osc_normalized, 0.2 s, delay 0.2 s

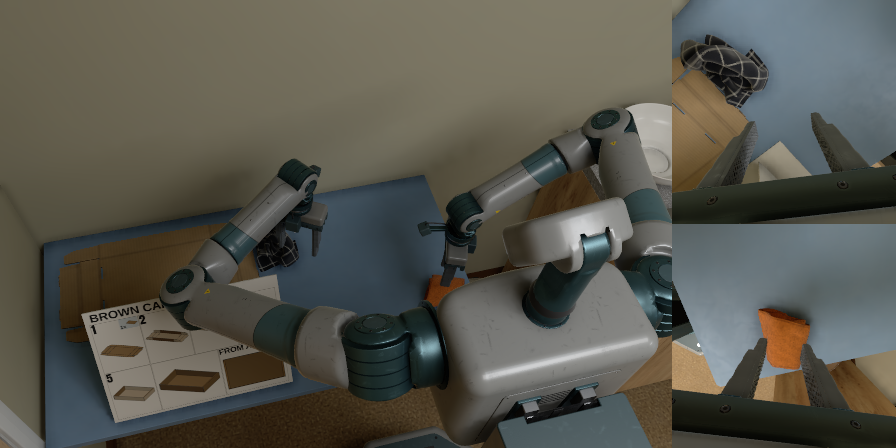R 453 -91 114, 0 0 -100, 93 -36 0, 46. L 572 263 177, 0 0 -100, -50 -86 0, 74. Base. Camera -306 437 1550, 55 -17 -82, -24 -97 4

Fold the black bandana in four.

[0.000, 0.000, 0.000, 0.000, 0.000, 0.000, 0.27, 0.030, 0.013, -0.087, -0.017, 0.016, -0.224, -0.15, 0.000, 0.000, 0.000]
